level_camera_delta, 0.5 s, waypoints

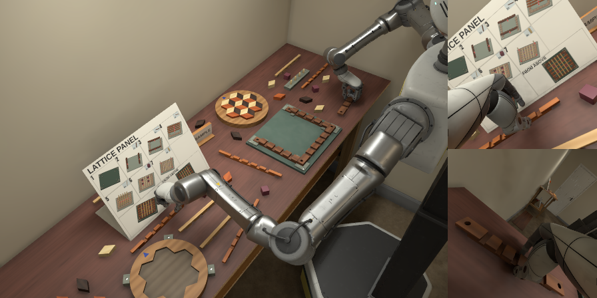R 571 1147 1445, 4 100 -2, 84 -5 -55, 14, tips 15 28 135, 17 70 136, 7 47 80, -11 44 71. L -204 1108 812, -4 100 3, 78 5 -62, 15, tips 15 -29 134, 16 -72 136, 7 -47 81, -11 -44 72. Base. Camera 1966, -1 71 70, 100 2 0

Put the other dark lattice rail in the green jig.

R499480500501500499486t506546477i508456475m500500495r500500495 L500500500500501500501t500500500i500499500m500500499r500500499 B500500501
